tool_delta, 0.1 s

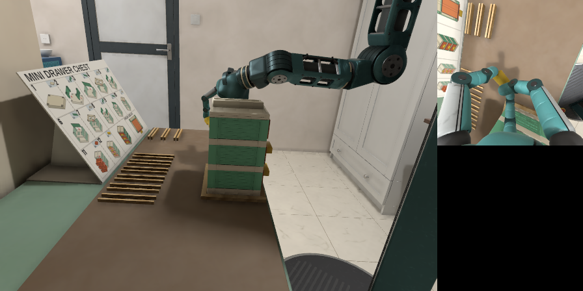R 4 223 749, -37 87 31, 85 45 -26, 35, tips 0 -34 152, -12 -7 130, -27 16 155. Base. Camera 345, 2 38 93, 100 -5 0

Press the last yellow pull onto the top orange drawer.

R524539456494509514485t500506499i500500500m509495497 B500500500
